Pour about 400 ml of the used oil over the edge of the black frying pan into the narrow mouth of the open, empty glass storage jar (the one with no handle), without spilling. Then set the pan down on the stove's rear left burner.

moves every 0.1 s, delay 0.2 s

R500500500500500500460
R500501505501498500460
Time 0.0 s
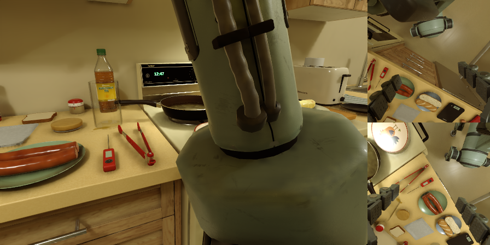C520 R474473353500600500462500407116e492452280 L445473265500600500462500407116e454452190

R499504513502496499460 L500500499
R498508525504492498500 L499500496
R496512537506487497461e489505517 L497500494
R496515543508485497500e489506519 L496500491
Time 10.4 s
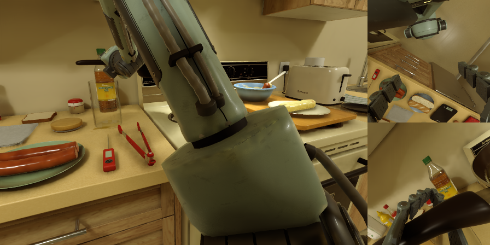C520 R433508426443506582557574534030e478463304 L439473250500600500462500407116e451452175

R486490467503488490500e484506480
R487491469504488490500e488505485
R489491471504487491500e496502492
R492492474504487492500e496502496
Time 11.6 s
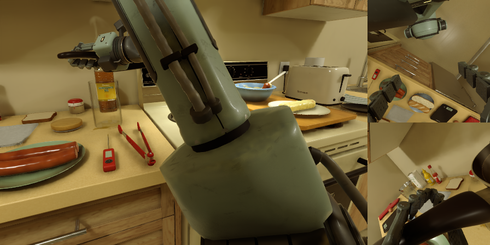C520 R423505396406514530531572562030e478461298 L439473250500600500462500407116e451452175

R505503501511494496500e500507518
R505502502509495495500e500507516
R505502503509496496500e500507515
R505501503511498498500e499507512
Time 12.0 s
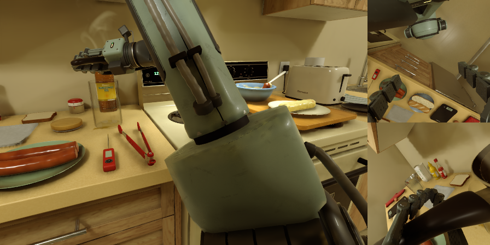C520 R425508397403515517523570568030e481463307 L439473250500600500462500407116e452452175

R504499501512498498500e498505509
R503498500e497504506
R502497500509499498500e497503504
hold
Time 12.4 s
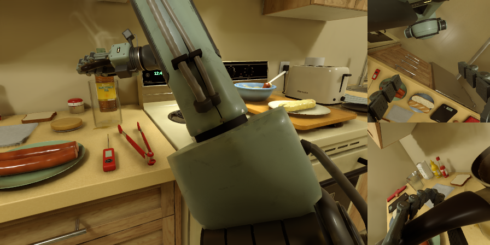C520 R426510398402514512518567572030e482465313 L439473250500600500462500407116e452452175

hold
R500496498508500498500
R501496499509500498500
hold
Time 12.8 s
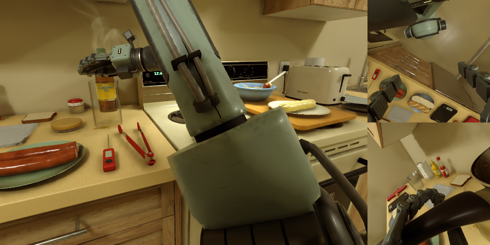C520 R427510398402513512518566573030e482465314 L439473250500600500462500407116e452452175

hold
hold
hold
R500495498
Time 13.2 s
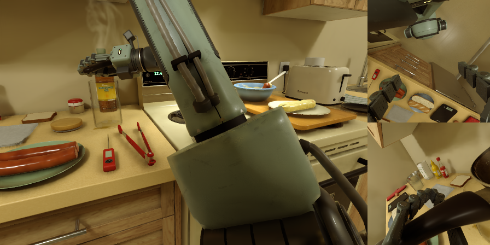C520 R427510399402513512518566573030e482465314 L439473250500600500462500407116e452452175

R501494497
hold
hold
R500496499508499498500
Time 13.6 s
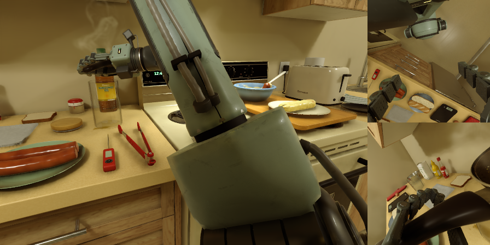C520 R427510398402513512518566573030e482465314 L439473250500600500462500407116e452452175

hold
R501497499
R501498499508501498500
R501499499509501499500
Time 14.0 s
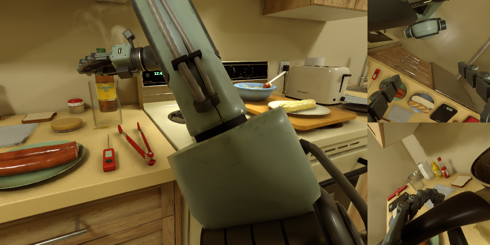C520 R427510398401512511517565574030e483465314 L439473250500600500462500407116e452452175

R501500499510501499500
R501500500510500498500
R501500500509500498500
R501500500510500498500
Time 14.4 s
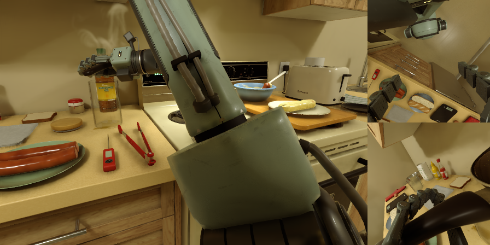C520 R427511398401511513517563575030e482465314 L439473250500600500462500407116e452452175

R501501499510501498500
R500500499510501498500
R500500500
R501500500509500497500
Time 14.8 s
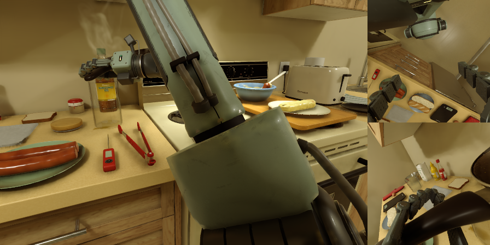C520 R427513399402509515517561578030e482466315 L439473250500600500462500407116e452452175

hold
hold
hold
R500497499
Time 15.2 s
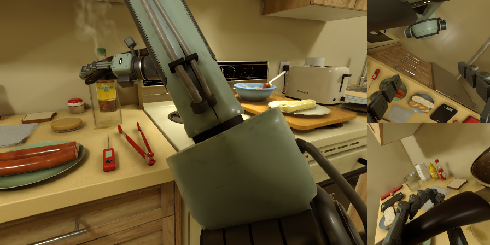C520 R427514399402509515518559579030e481466316 L439473250500600500462500407116e452452175

R501498499508500497500
R501498499
R501498499
R501498498508500497500
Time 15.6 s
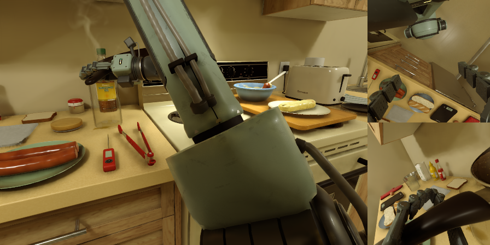C520 R427515399402509515518558579030e481467316 L439473250500600500462500407116e452452175

hold
R500497499
R500497499507500496500
hold
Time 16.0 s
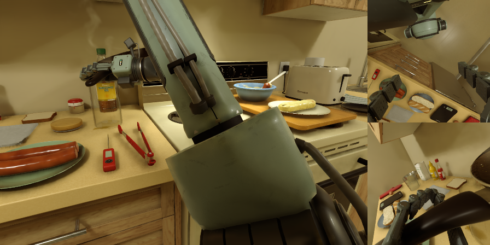C520 R427515399402510515518558580030e481467316 L439473250500600500462500407116e452452175

R501496499508501497500
hold
hold
R501497499507499497500
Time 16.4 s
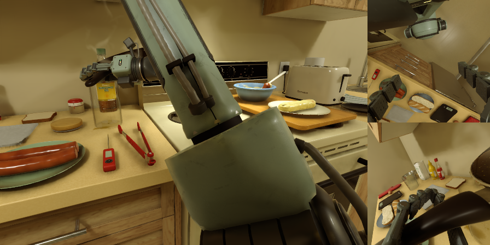C520 R427515399402511516520557580030e480467315 L439473250500600500462500407116e452452175

hold
R501496499508500497500
hold
R500496498
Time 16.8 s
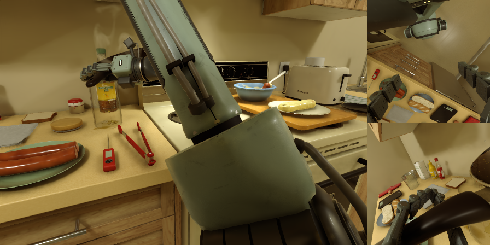C520 R427516399402511515519557580030e480467316 L439473250500600500462500407116e452452175

hold
R501497499507500497500
R501497499
hold
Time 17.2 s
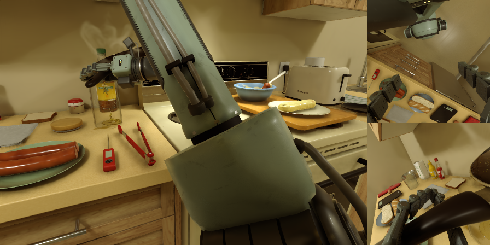C520 R427516399402512516520556581030e480467315 L439473250500600500462500407116e452452175

R500497499508500497500
hold
R501496499
R501496499507500497500
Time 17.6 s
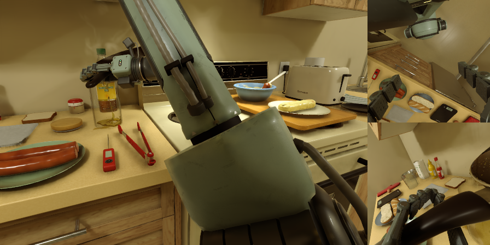C520 R427516399402512516520555581030e480467315 L439473250500600500462500407116e452452175

R501497499
hold
R501497499507500497500
hold
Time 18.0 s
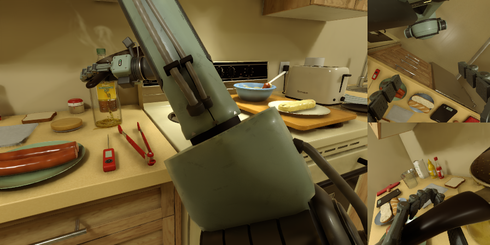C520 R427516400402513516520555581030e479467315 L439473250500600500462500407116e451452175

hold
R501497499507500497500
hold
R501497499507500497500
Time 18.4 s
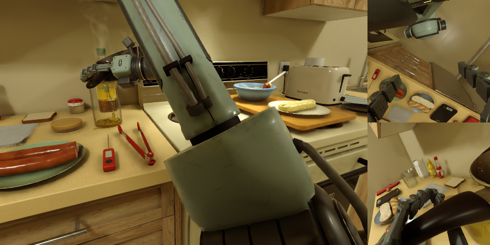C520 R427516400402513516521554582030e479467315 L439473250500600500462500407116e452452175

hold
R500497499508500497500
hold
hold
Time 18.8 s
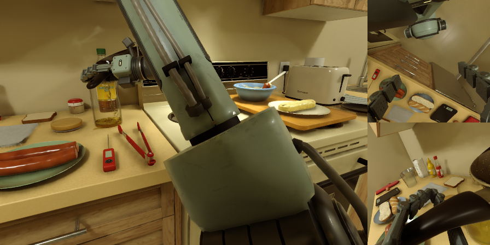C520 R427516400402514516521553582030e479467315 L439473250500600500462500407116e451452175

hold
R502497499507501497500
hold
hold
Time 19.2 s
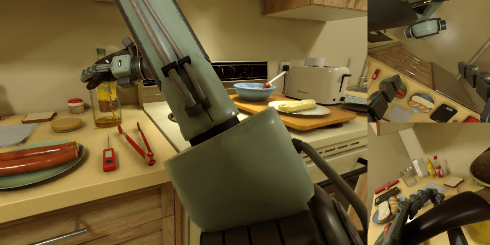C520 R427517400402515516521552583030e479467315 L439473250500600500462500407116e451452175

R500497499506499497500
R501498499
R501498499507500497500
hold
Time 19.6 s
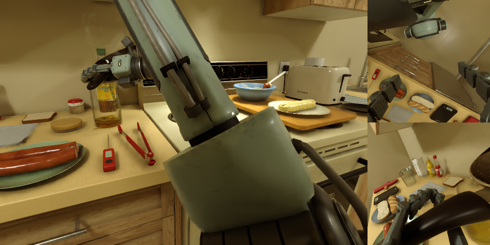C520 R427517400403516516522552583030e478467314 L439473250500600500462500407116e451452175

R501497499507500497500
hold
hold
hold
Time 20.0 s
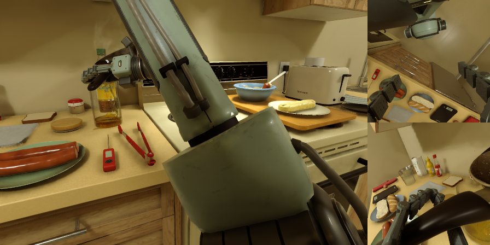C520 R428517400403517517523550583030e478467314 L439473250500600500462500407116e451452175

R500497498507500497500
hold
hold
hold
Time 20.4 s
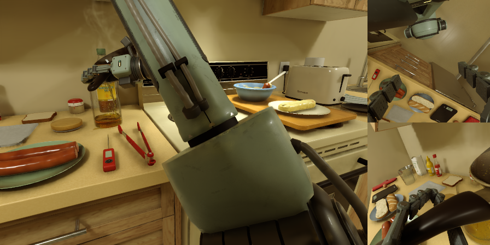C520 R427517400403517517523549584030e478467314 L439473250500600500462500407116e451452175

R500498499507500497500
hold
hold
R501497499506501498500
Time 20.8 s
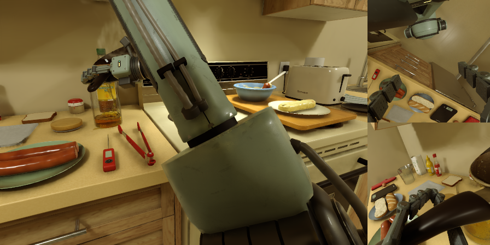C520 R427518400403518517524548585030e477468314 L439473250500600500462500407116e451452175

R501498499507501497500
hold
R500497499506499497500
R501498499
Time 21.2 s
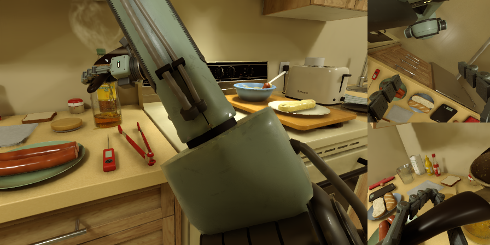C520 R427518400403518518525546585030e477468313 L439473250500600500462500407116e451452175

R501498499506500497500
R501498499
R501497499507500497500
hold
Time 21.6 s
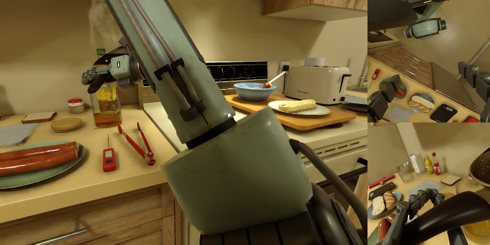C520 R427518400404519518525546585030e476468313 L439473250500600500462500407116e451452175

R501498500506500497500
R501498499506500497500
R501498499506500497500
R501498499506500497500
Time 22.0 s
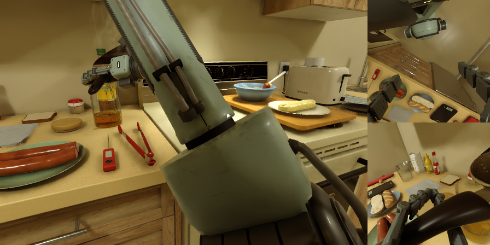C520 R427519400404521518526544586030e476468313 L439473250500600500462500407116e451452175

hold
R501497500506500498500
hold
R501497499
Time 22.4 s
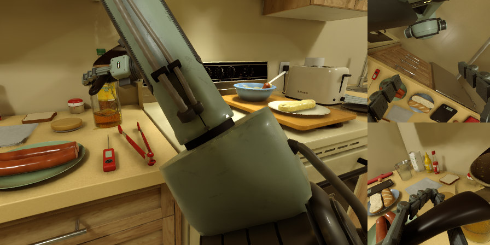C520 R428519400404522518526542587030e475468313 L439473250500600500462500407116e451452175

hold
hold
R500497499
hold
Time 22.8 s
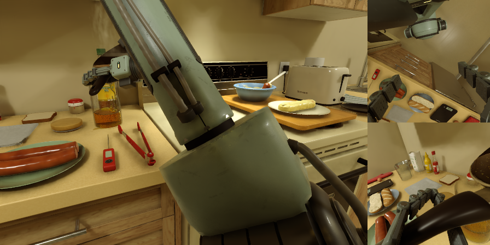C520 R428519400404522519526542587030e475468313 L439473250500600500462500407116e451452175

hold
hold
hold
hold
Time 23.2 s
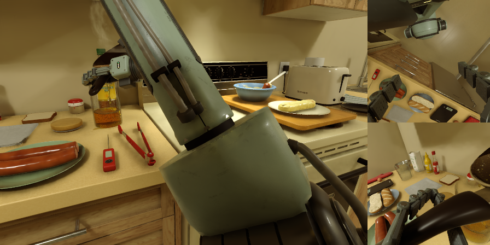C520 R427519400404522518526542587030e475468313 L439473250500600500462500407116e451452175

R501498499506500497500
hold
hold
hold
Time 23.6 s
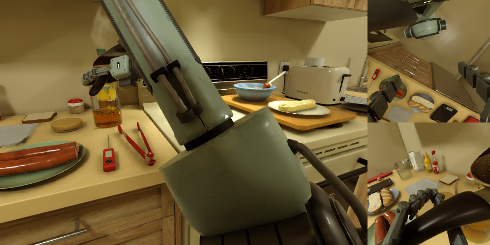C520 R428519400404522519526540588030e475468312 L439473250500600500462500407116e451452175

hold
hold
R500496499504500499500
R500495499503500500500
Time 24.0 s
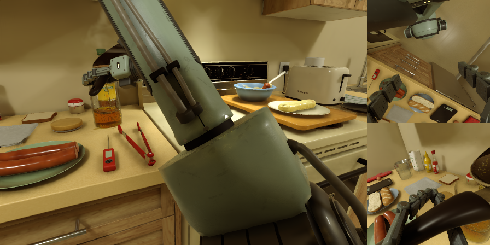C520 R428519400404522519527540588030e475468312 L439473250500600500462500407116e451452175

R500493499501500502500
R500492498500500504500
R499492498500500504500
R499492498500500503500
